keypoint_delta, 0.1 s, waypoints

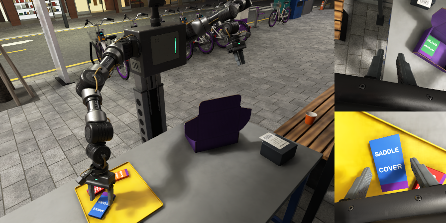R -312 709 556, -9 96 -26, -95 0 31, 74. L 408 391 1207, 27 88 -38, -82 0 -57, 25. Base. Camera 747, -3 50 87, 100 7 0

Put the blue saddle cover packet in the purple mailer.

R500518500500500500500500500 L499501501501499499501499499 B500500500
